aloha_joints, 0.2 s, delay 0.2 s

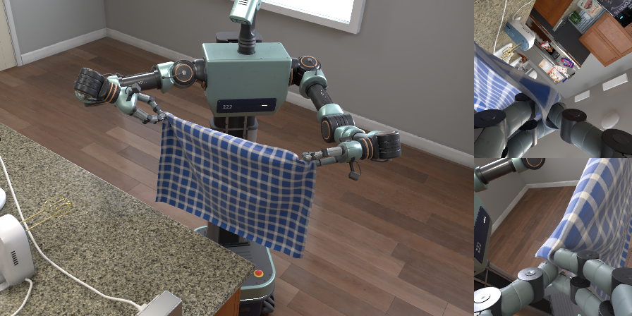R joints 31 79 99 145 -101 58, 387 -336 1298, -6 86 -51, 90 -18 -39, 0, tips 0 -4 144, 12 9 145, -12 5 148. L joints 73 6 45 87 -94 159, 692 59 1315, 5 -99 -11, 67 -4 74, 0, tips 0 4 146, 12 -6 148, -12 -3 147. Torso joints 739. Camera 1742 -362 2061, -81 17 -56, 17 98 6
[1.266, 0.097, 0.791, 1.523, -1.641, 2.777, 0.00, 0.000, 0.004, 0.146, 0.012, -0.006, 0.148, -0.012, -0.003, 0.147, 0.544, 1.387, 1.721, 2.532, -1.765, 1.012, 0.00, 0.000, -0.004, 0.144, 0.012, 0.009, 0.145, -0.012, 0.005, 0.148, 0.739]

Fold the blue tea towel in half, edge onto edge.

[1.267, 0.136, 0.757, 1.557, -1.685, 2.740, 0.00, 0.000, -0.009, 0.139, 0.012, 0.008, 0.142, -0.012, 0.007, 0.142, 0.462, 1.386, 1.849, 2.630, -1.708, 1.085, 0.00, 0.000, 0.005, 0.140, 0.012, 0.006, 0.144, -0.012, -0.007, 0.142, 0.739]
